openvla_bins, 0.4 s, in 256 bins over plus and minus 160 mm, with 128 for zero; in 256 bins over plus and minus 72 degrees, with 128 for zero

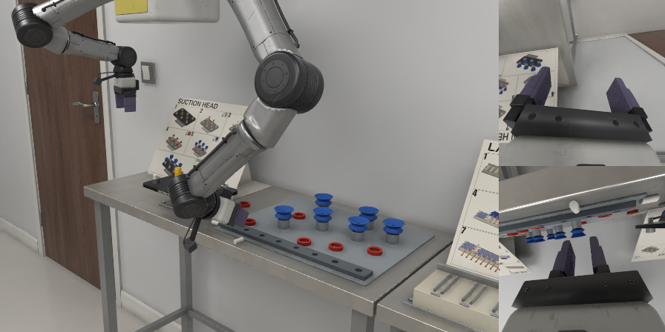R -31 120 1172, 58 32 75, -74 -18 65, 28. L -439 -212 1751, -1 97 26, -50 -23 83, 94. Base. Camera 489, 1 -97 -26

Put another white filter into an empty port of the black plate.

128 131 129 128 128 128 75 128 128 128 128 128 128 255 128 128 128
